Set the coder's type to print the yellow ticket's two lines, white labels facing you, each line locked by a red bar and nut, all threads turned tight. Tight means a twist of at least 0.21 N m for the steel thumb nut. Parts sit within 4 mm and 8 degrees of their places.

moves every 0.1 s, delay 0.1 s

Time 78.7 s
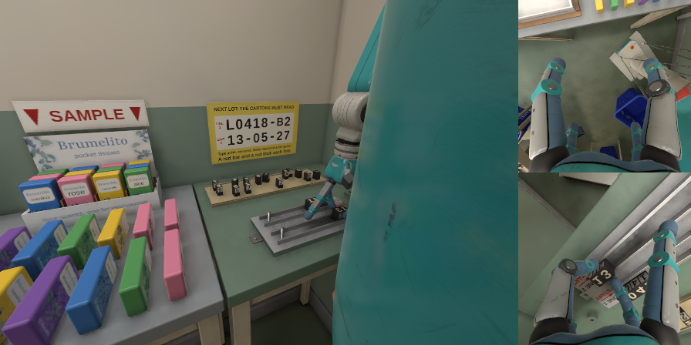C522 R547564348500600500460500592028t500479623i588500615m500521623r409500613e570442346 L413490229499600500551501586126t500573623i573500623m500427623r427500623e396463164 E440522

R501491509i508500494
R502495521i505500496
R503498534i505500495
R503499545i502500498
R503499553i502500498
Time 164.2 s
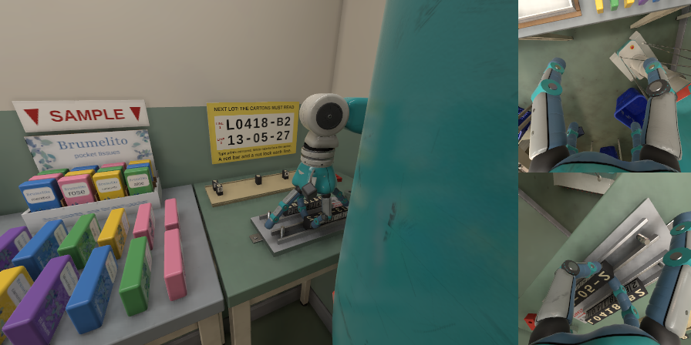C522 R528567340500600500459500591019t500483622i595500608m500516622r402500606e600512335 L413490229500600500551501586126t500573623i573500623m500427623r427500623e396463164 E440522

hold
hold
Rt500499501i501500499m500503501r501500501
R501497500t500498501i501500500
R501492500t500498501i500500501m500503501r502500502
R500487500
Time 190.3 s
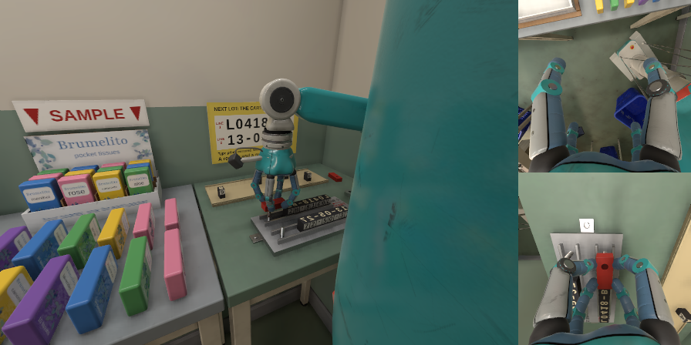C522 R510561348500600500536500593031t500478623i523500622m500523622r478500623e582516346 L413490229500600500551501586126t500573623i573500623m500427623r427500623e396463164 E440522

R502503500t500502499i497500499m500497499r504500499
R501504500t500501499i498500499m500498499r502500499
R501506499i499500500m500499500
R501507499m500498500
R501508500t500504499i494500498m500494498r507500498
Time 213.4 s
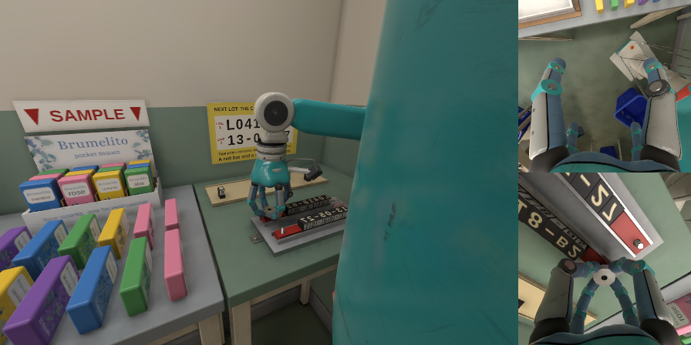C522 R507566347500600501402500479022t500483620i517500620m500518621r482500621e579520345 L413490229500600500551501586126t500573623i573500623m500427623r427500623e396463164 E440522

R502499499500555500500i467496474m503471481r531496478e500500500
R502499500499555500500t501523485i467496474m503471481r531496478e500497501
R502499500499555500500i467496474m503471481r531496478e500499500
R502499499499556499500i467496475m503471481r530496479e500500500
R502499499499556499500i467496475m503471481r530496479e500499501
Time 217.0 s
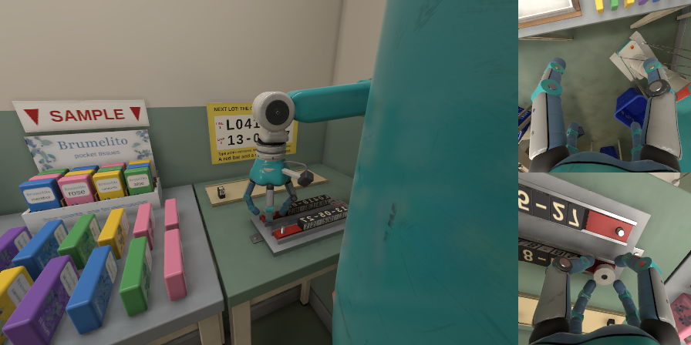C522 R507566347500600501401500485043t500472623i528500623m500528623r472500623e578499355 L413490229500600500551501586126t500573623i573500623m500427623r427500623e396463164 E440522

R501499500500443500500
R501499500500443500500
R500499500500443500500
R500499499500443500500
R500498500500443500500
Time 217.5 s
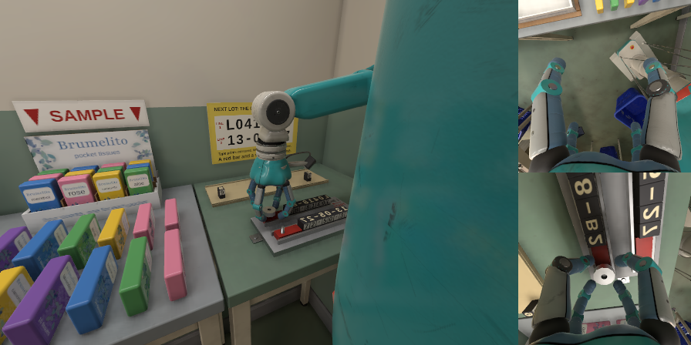C522 R507566347500600500466500406043t500472623i528500623m500528623r472500623e576493356 L413490229500600500551501586126t500573623i573500623m500427623r427500623e396463164 E440522

R501498500500443500500
R500499500500443501500
R500499499500443501500
R501499499500443500500
R501499500500444500500
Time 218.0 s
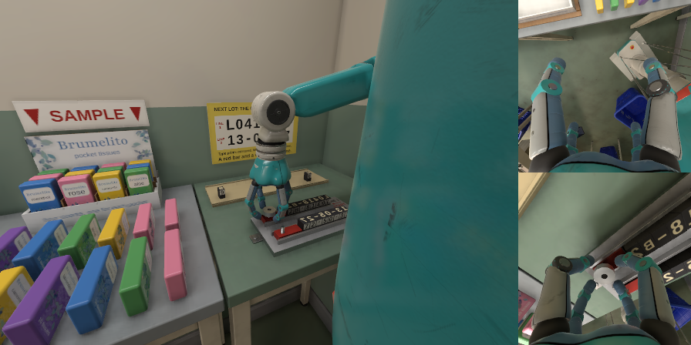C522 R507566347500600500566500425043t500472623i528500623m500528623r472500623e575489357 L413490229500600500551501586126t500573623i573500623m500427623r427500623e396463164 E440522

R501499500500452500500
R501498500500463500500
R500498499500480500500
R500499499500493501500
hold
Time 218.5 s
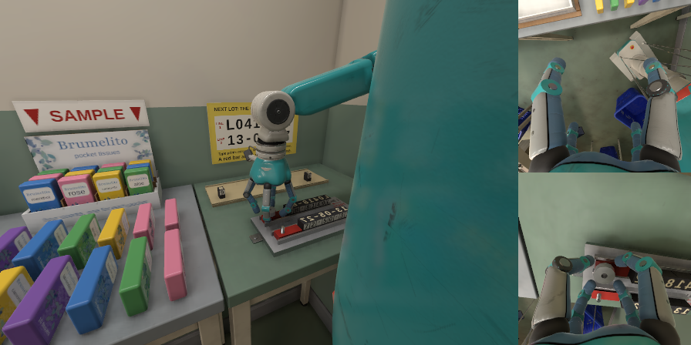C522 R507566347500600500598500482043t500472623i528500623m500528623r472500623e574488358 L413490229500600500551501586126t500573623i573500623m500427623r427500623e396463164 E440522

hold
R501499500500503500500t500505500i496500500m500496500r504500500
R501499500500508499500i490500500m500490500r505500500
R500498500500518500500t500505500i495500500m500495500r505500500
R500498499500529500500t500505500i495500500m500495500r505500500e501506499
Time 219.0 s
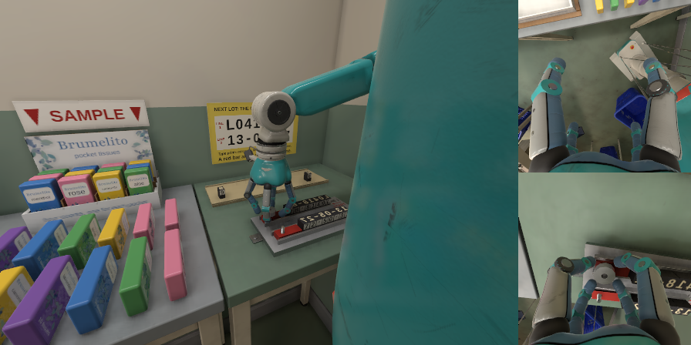C522 R507566347500600500596500474034t500476623i523500623m500523623r475500623e574488358 L413490229500600500551501586126t500573623i573500623m500427623r427500623e396463164 E440522

R501499499500542500500t500505500i496500500m500496500r505500500
R501499500500552500500t500504498i494500498m500494498r506500498
R500499500500555500500t500511495i482500492m500483492r517500492
R501499499500556500500t500514493i479500489m500480489r519500490
R501498499500557500500t500512494i481500490m500482491r516500492
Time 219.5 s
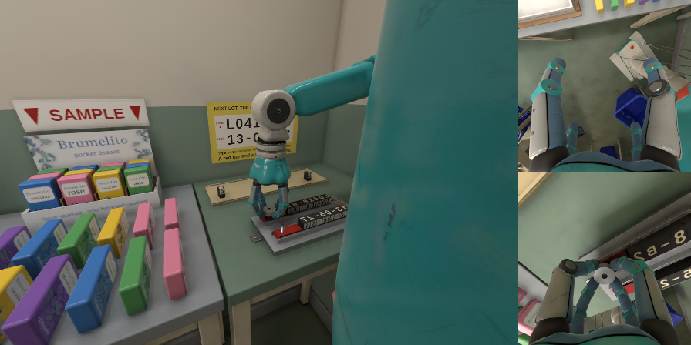C522 R507565347500600500542500409024t500481622i519500623m500518622r482500622e576491357 L413490229500600500551501586126t500573623i573500623m500427623r427500623e396463164 E440522

R501498499500557500500r516500492e503511497
R501498499500557500500t500512494i481500490m500482491r517500491
R501498499500556500500t500514493i479500488m500480489r519500489
R501498499499556500500t500512494i482500490m500483491r517500491
R501498499499557500500t500514493i479500489m500480489r519500490
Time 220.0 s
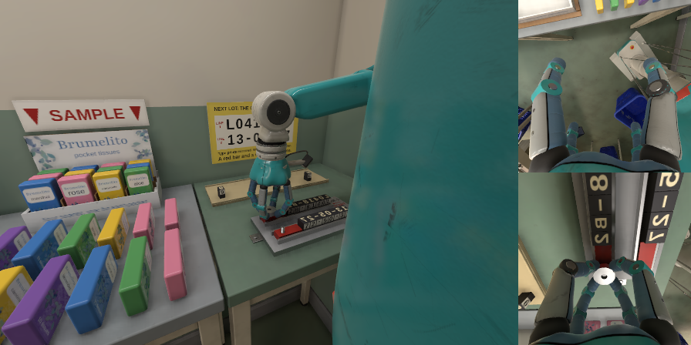C522 R507566347500600501441500419023t500481622i518500622m500518622r482500622e577496355 L413490229500600500551501586126t500573623i573500623m500427623r427500623e396463164 E440522

R501498499500557499500t500515492i477500487m500478487r521500488
R501498499500556499500t500516491i476500486m500476486r523500487
R501498499500556500500m500477486
R501498499500557500500
R501498499500557500500i475500485m500476485e503516494
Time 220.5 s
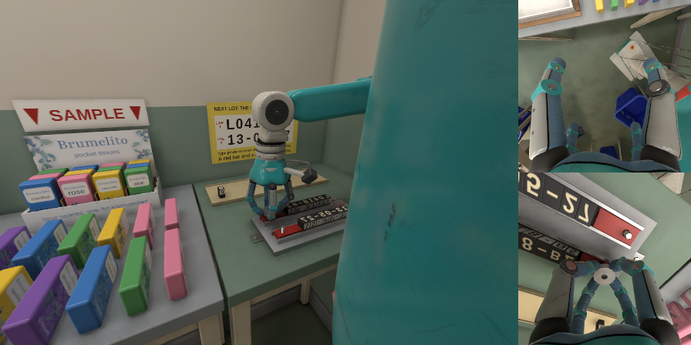C522 R507566347500600500401500512023t500482622i518500622m500518622r482500622e578502354 L413490229500600500551501586126t500573623i573500623m500427623r427500623e396463164 E440522

R501498499500556500500
R501498499500556500500t500517491i474500484m500475485r524500486
R501498499500557500500
R501498499500557500500
R501498499500556500500
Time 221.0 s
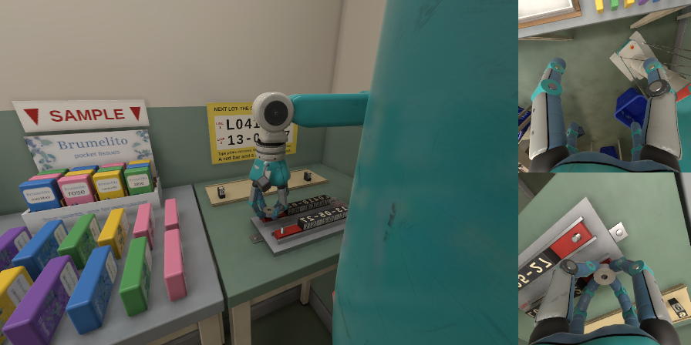C522 R507566347500600500462500592022t500482622i518500622m500518622r482500622e579511350 L413490229500600500551501586126t500573623i573500623m500427623r427500623e396463164 E440522

R501498499500556500500
R501498499500557500500
R501498499500557500500
R501498499500555500500
R501498499500547500500t500516491i475500484r523500486
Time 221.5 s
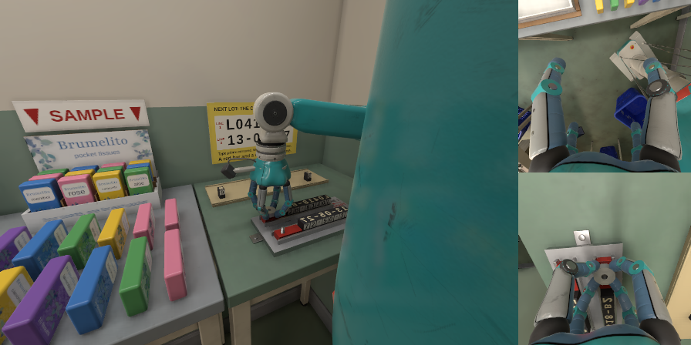C522 R507566347500600500562500579022t500482622i518500622m500518622r482500622e579521345 L413490229500600500551501586126t500573623i573500623m500427623r427500623e396463164 E440522

R501498499500536500500
R501498499500520500500
hold
hold
Rt500513494i480500489m500481490r518500491
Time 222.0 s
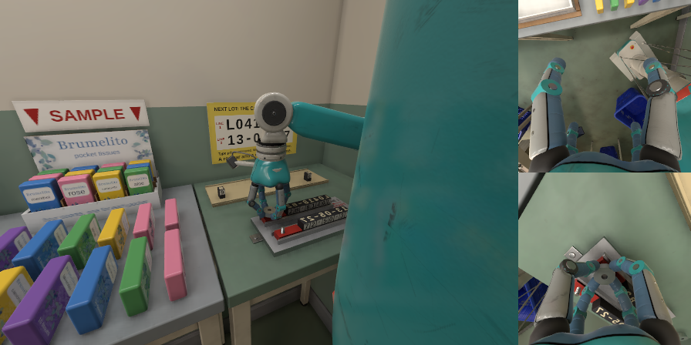C522 R507566347500600500590500544022t500482622i518500622m500517622r482500622e578525342 L413490229500600500551501586126t500573623i573500623m500427623r427500623e396463164 E440522

R501498499500495500500t500504498i493500497m500493497r506500497
R501498499500484500500t500499500i501500500m500501500r499500500
R501498499500471500500t500498500i502500500m500502500r498500500
R500498499500457500500t500497500i502500500m500503500r497500500
R500498499500447501500t500496500i503500500m500504500r496500500
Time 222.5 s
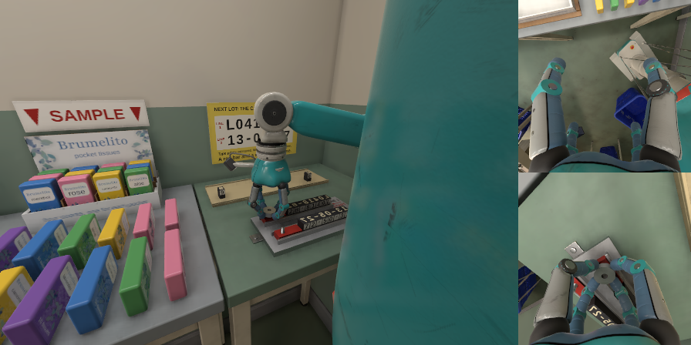C522 R507566347501600500572500569027t500479622i521500623m500520622r481500622e579521345 L413490229500600500551501586126t500573623i573500623m500427623r427500623e396463164 E440522

R500499500500443501500t500496500i505500500m500506500r495500501
R501499500500443500500t500497500r495500501
R500498500500444500500t500498501m500504501
R500498500500444500500
R500499500500443501500
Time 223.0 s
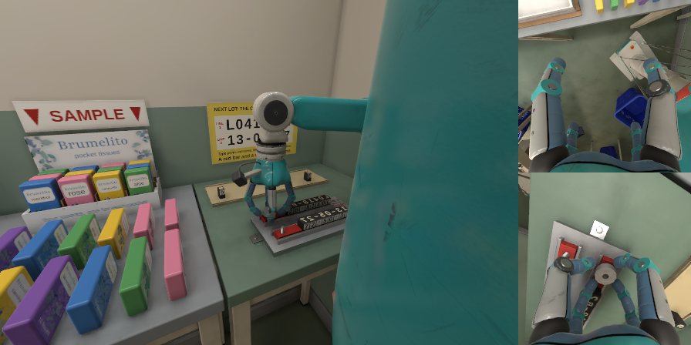C522 R507566347500600500485500599037t500475623i526500623m500525623r475500623e579512350 L413490229500600500551501586126t500573623i573500623m500427623r427500623e396463164 E440522

R501499499500443501500t500499500r499500500
R501499499500443500500
R500499500500443500500
R500499500500443500500
R501498500500443500500
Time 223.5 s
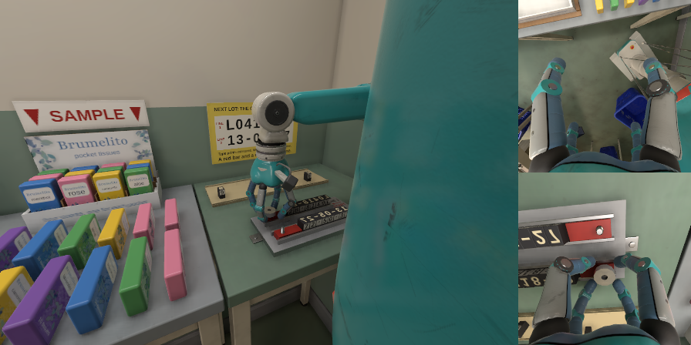C522 R507566347500600500403500525040t500473623i526500623m500527623r474500623e578501354 L413490229500600500551501586126t500573623i573500623m500427623r427500623e396463164 E440522

R501498500500443500500
R500499500500444500500
R500499500500444501500
R501499500500443501500
R501498499500443500500
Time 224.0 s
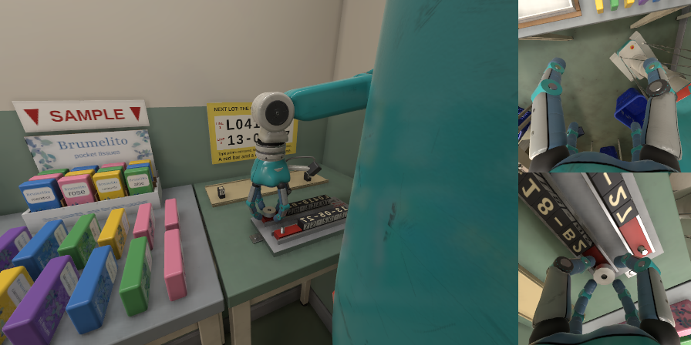C522 R507566347500600500431500427040t500473623i526500623m500527623r474500623e577495356 L413490229500600500551501586126t500573623i573500623m500427623r427500623e396463164 E440522

R500498499500443500500
R500499500501443500500
R501499500501443500500
R501499499500443500500
R501499499500443500500
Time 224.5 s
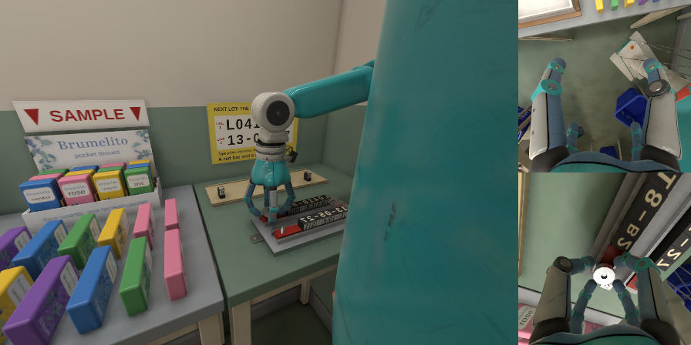C522 R507566347500600501531500405040t500473623i526500623m500527623r474500623e575491357 L413490229500600500551501586126t500573623i573500623m500427623r427500623e396463164 E440522

R500498500500443501500
R500498500500445500500
R500499500500453500500
R501499500500463500500
R501499500500479500500
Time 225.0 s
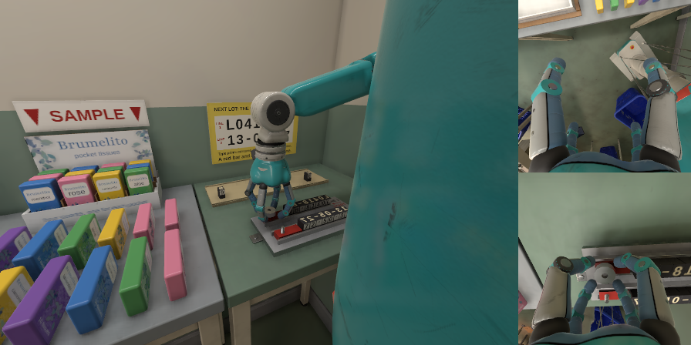C522 R507566347500600500596500471040t500473623i526500623m500527623r474500623e574488358 L413490229500600500551501586126t500573623i573500623m500427623r427500623e396463164 E440522

hold
R500499499
hold
Rt500504500i496500500m500495500r504500500
R501498500500503500500t500505500i495500500
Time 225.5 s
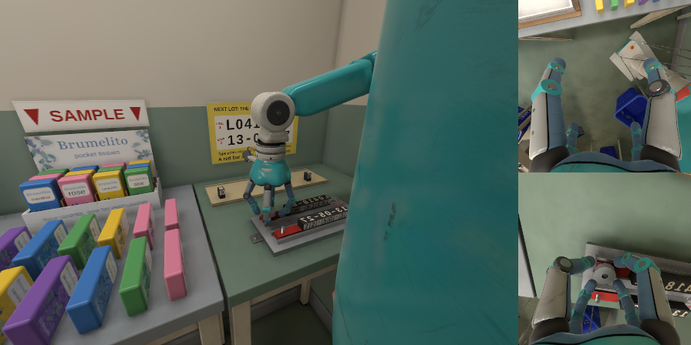C522 R507566347500600500599500483039t500474623i526500623m500526623r474500623e574488358 L413490229500600500551501586126t500573623i573500623m500427623r427500623e396463164 E440522

R501499500500507500500t500505500m500494500r504500500
R500499499500517500500t500505500i495500500m500494500r505500500e502506499
R500499499500529500500t500504500i496500500
R501499500500542500500t500508497i489500496m500488495r511500496
R501499500500552500500t500516492i476500487m500476486r522500488
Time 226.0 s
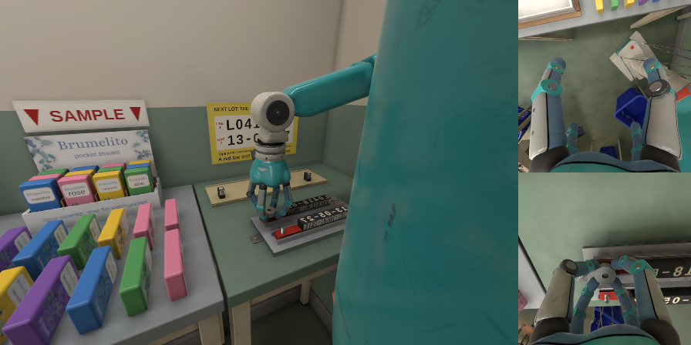C522 R507566347500600500582500443026t500480623i521500623m500520624r481500623e575490357 L413490229500600500551501586126t500573623i573500623m500427623r427500623e396463164 E440522

R501499500500556500500t500515492i479500488m500478487r519500489
R501499499500556500500t500512494i483500491m500483491r515500492
R501498499500556500500t500510495i485500493m500485493r513500494
R501498499500557500500i486500493
R501498499500557500500t500512494i484500492m500483491r515500492
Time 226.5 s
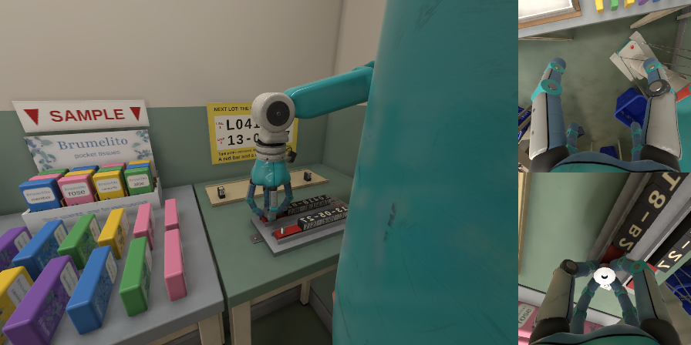C522 R507566347500600500491500400024t500481623i519500622m500518623r482500622e576493356 L413491229500600500551501586126t500573623i573500623m500427623r427500623e396463164 E440522

R501498499500557500500t500513493i481500490m500481489r517500491
R501498499500557500500t500515492i479500489m500479488r519500489e503511497
R501498499499556500500
R501498499499556500500m500478488r520500489
R501498499500557500500t500515492i479500488m500478487
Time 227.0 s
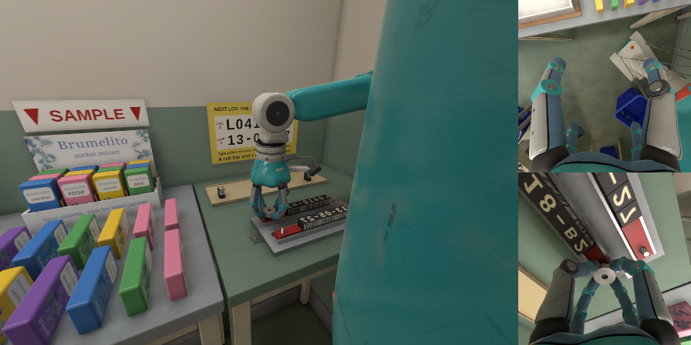C522 R507566347500600500409500459023t500482622i519500622m500518623r482500622e577498355 L413490229500600500551501586126t500573623i573500623m500427623r427500623e396463164 E440522

R501498499500557500500
R501498499500556500500
R501498499500557500500e503517494
R501498499500557500500
R501498499500556500500
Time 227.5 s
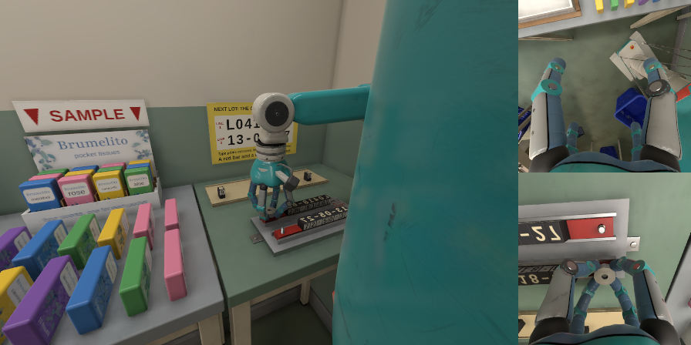C522 R507566347500600501420500560023t500482622i519500622m500518623r482500622e579506352 L413490229500600500551501586126t500573623i573500623m500427623r427500623e396463164 E440522

R501498499500556500500
R501498499500557500500
R501498499500557500500
R501498499500556500500t500514492i480500489m500479488r518500490
R501498499500556500500t500512494i482500491m500482490r516500492
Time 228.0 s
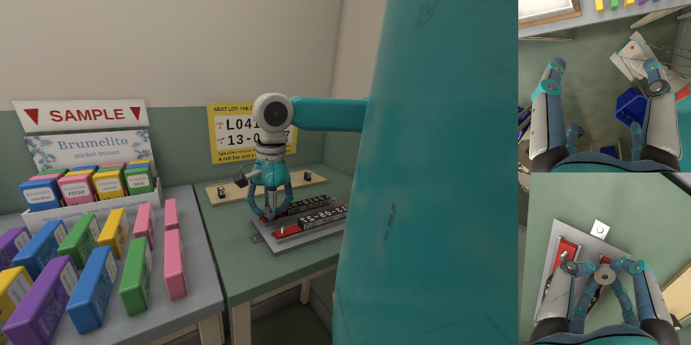C522 R507566347500600500512500599023t500482622i519500622m500518623r482500622e579515348 L413490229500600500551501586126t500573623i573500623m500427623r427500623e396463164 E440522

R501498499500557500500t500514492i480500489m500479488r518500490
R501498499500555500500t500516491i477500487m500476486r521500488
R501498499500547500500
R501498499500536500500t500515492i478500488m500478487r519500489
R501498499500521500500t500517491i476500486m500476486r522500488
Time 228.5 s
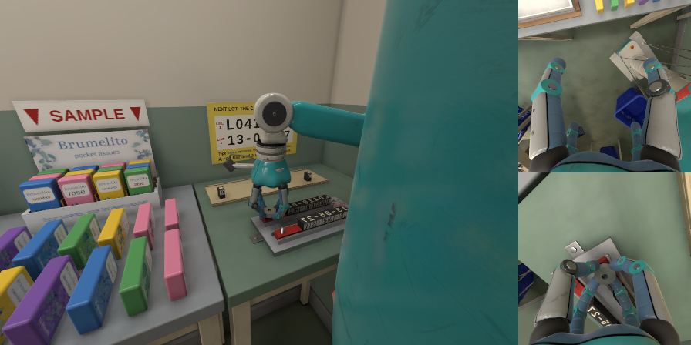C522 R507566347500600500586500551023t500482622i519500622m500518622r482500622e578524343 L413490229500600500551501586126t500573623i573500623m500427623r427500623e396463164 E440522

hold
hold
Rr521500488
Rt500513493i481500490m500481490r516500491
R501498500500498500500t500504498i493500497m500493497r506500497
R501498500500495500500t500499500i501500500m500501500r499500500
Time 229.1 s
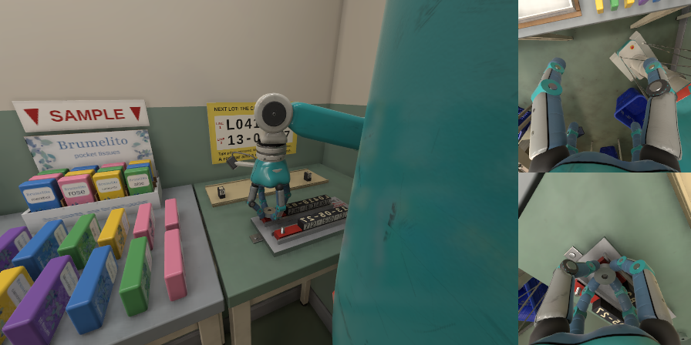C522 R507566347500600500589500545024t500481622i519500622m500518623r482500622e578525342 L413490229500600500551501586126t500573623i573500623m500427623r427500623e396463164 E440522

R501498499501484500500t500498500i502500500m500502500r498500500
R500498499501471500500t500497500i503500500m500503500r497500500
R500498500500457500500t500496500i503500500m500504500r496500500
R500498500500448501500t500497500i503500500
R500499500500445501500t500498500m500504500r496500500
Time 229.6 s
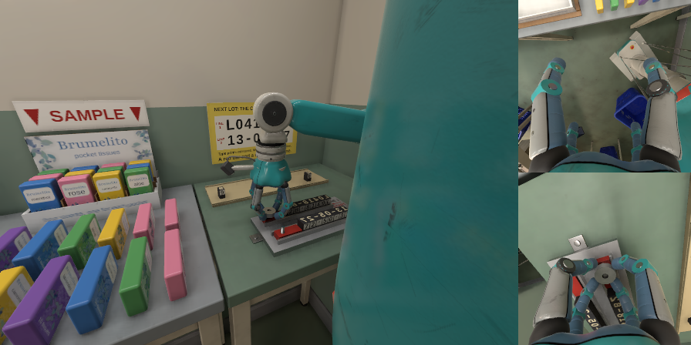C522 R507566347500600501547499588033t500476623i524500623m500523623r478500622e579518347 L413490229500600500551501586126t500573623i573500623m500427623r427500623e396463164 E440522

R501499500500443500500t500498500i502500500r497500501
R501499500500443500500r497500501
R500499500500443500500m500502500
R500498500500443500500i501500500
R500498500500443500500
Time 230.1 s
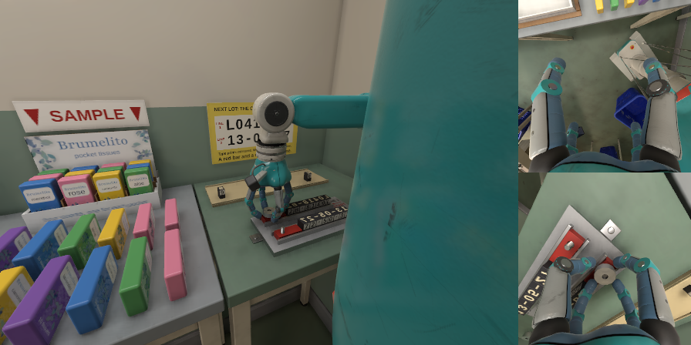C522 R507566347500600501445500584038t500474623i525500623m500526623r475500623e579508351 L413490229500600500551501586126t500573623i573500623m500427623r427500623e396463164 E440522

R500499499500443500500
R501499499500444500500
R501499500500444500500
R500498500500443500500
R500499500500443500500
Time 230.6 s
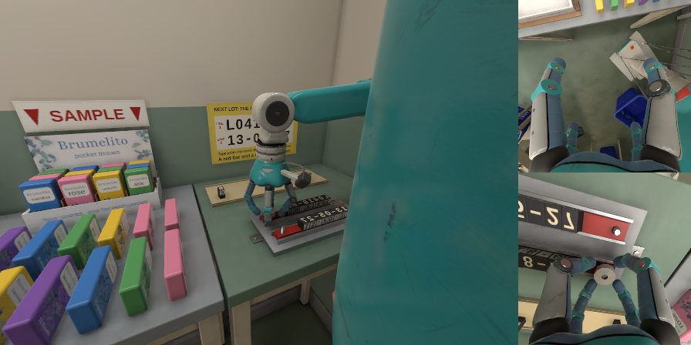C522 R507566347500600500400500493039t500474623i526500623m500526623r474500623e578500354 L413490229499600500551501586126t500573623i573500623m500427623r427500623e396463164 E440522

R500499500500443500500
R501499500500443500500
R501498499500443500500
R501498499500443500500
R500499500500443500500
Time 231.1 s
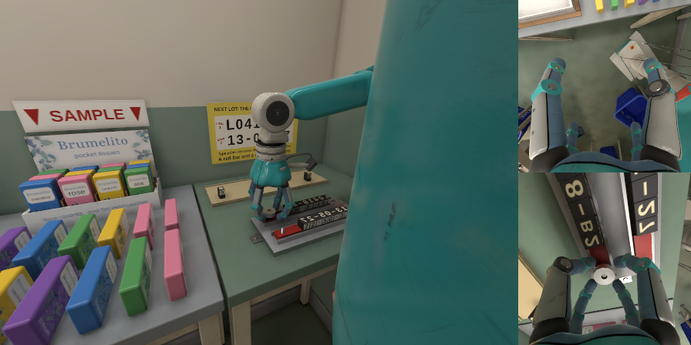C522 R507566347500600500459500409039t500474623i526500623m500526623r474500623e576494356 L413490229500600500551501586126t500573623i573500623m500427623r427500623e396463164 E440522

R500499500500443500500
R500499500500444501500
R501499499500443501500
R501498499500443500500
R500498500500443500500
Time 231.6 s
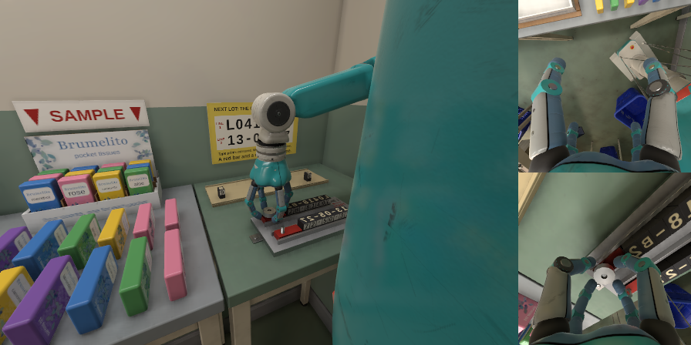C522 R507566347500600500560500420039t500474623i526500623m500526623r474500623e575490357 L413490229499600500551501586126t500573623i573500623m500427623r427500623e396463164 E440522

R500499500500445500500
R501499500500453500500
R501499500500463500500
R501499499500479501500
hold
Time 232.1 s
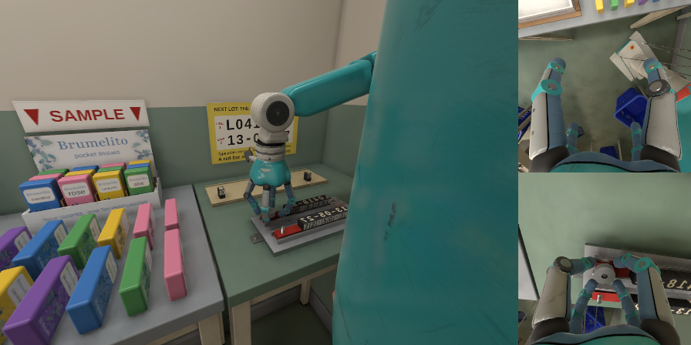C522 R507566347500600500599500483039t500474623i526500623m500526623r474500623e574488358 L413490229500600500551501586126t500573623i573500623m500427623r427500623e396463164 E440522

hold
hold
R500499500500503500500t500504500i496500500m500496500r504500500
R500499500500507500500
R500498500500518500500i496500500m500496500r505500500
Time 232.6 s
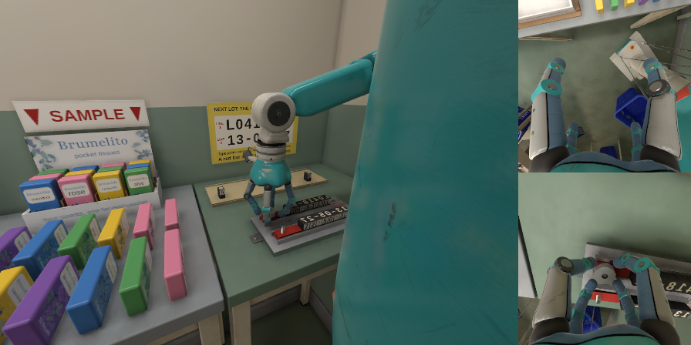C522 R507566347500600500598500479034t500477623i524500623m500524623r477500623e574488358 L413490229500600500551501586126t500573623i573500623m500427623r427500623e396463164 E440522

R501498500500530500500t500504500i496500500m500496500r505500500e502508498
R501499500500542500500i496500500m500496500
R501500499500551500500t500499500i499500500m500499500r501500500
R501499500500555499500t500509495i485500493m500486493r515500492
R501499500500556499500t500519489i473500483m500473483r528500482
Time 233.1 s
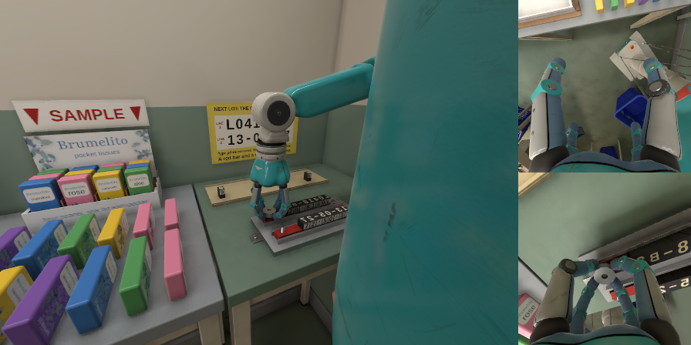C522 R507566347500600500553500415025t500480622i519500622m500519622r481500623e575491357 L413490229500600500551501586126t500573623i573500623m500427623r427500623e396463164 E440522

R500499500500557500500t500524486i468500477m500469478r533500476
R500498500500557500500t500521488i471500480m500473481r530500479
R501497500500557500500t500516491i477500486m500478487r524500485
R501498500500557500500
R501498500500556500500
